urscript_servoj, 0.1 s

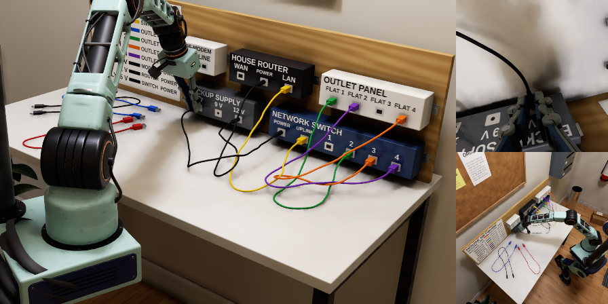R joints -50 44 -6 72 -9 43 32, 553 477 865, 39 14 -91, -34 94 0, 11. Torso joints 228. Base. Camera -345 -1007 1492, 52 75 -41, 83 -55 4
servoj([-0.8756, 0.7668, -0.1083, 1.2519, -0.1639, 0.7509, 0.5588])
rq_move(236)
set_torso([0.228])
set_base([0.000, 0.000, 0.0000])

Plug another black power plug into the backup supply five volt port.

servoj([-0.8683, 0.7868, -0.1097, 1.2222, -0.1667, 0.7389, 0.5545])
rq_move(255)
set_base([0.000, 0.000, -0.0002])
